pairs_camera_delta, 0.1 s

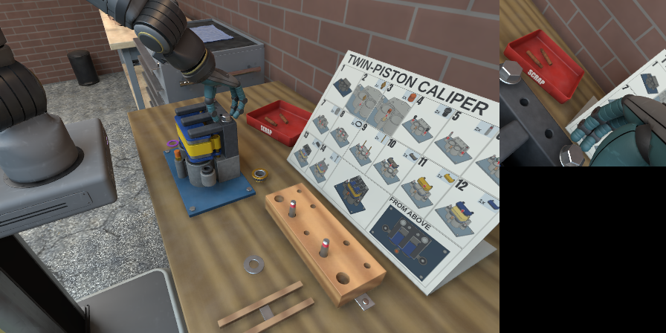R -52 -111 600, 1 79 61, 84 -34 42, 30, tips 13 18 104, 20 60 106, 5 60 105. Base. Camera 457, -3 -79 -62

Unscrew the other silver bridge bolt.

position x=+1 y=-1 z=-1 rotation rx=+1.1 ry=+20.9 rz=+15.4 grip=-1 thumb thumb_x=+0 thumb_y=+0 thumb_z=+0 index index_x=+0 index_y=+0 index_z=+0 middle middle_x=+1 middle_y=+0 middle_z=+0 | base forward=+0 left=+0 turn_left=+0.0
